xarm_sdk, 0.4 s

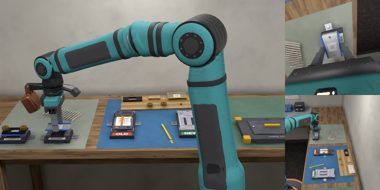R 588 346 55, 0 0 -100, -87 49 0, 53. Camera -651 640 696, 81 -42 -40, -47 -88 -2
arm.set_servo_cartesian([587.9, 345.7, 55.1, -179.9, -0.2, -119.1])
arm.set_gripper_position(411)

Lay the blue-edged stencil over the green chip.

arm.set_servo_cartesian([588.1, 345.9, 42.8, -179.9, -0.2, -119.1])
arm.set_gripper_position(373)
